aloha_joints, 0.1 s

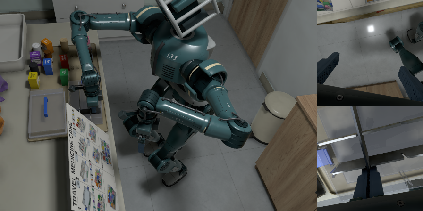R joints 95 27 -104 103 -88 77 -80, 429 -76 843, -1 0 -100, -42 -91 0, 2. L joints 125 62 -105 116 111 -97 7, 381 268 1022, 0 0 -100, -72 -69 0, 110. Torso joints 324. Base. Camera 782 780 2008, -42 -48 -77, -82 57 9
[2.173, 1.081, -1.841, 2.021, 1.935, -1.693, 0.118, 1.00, 1.653, 0.473, -1.821, 1.790, -1.536, 1.350, -1.404, 0.02, 0.324, 0.000, 0.000, 0.000]

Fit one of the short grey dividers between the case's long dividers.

[2.172, 1.081, -1.841, 2.020, 1.935, -1.692, 0.118, 1.00, 1.650, 0.473, -1.822, 1.789, -1.539, 1.348, -1.405, 0.00, 0.324, 0.000, 0.000, 0.000]
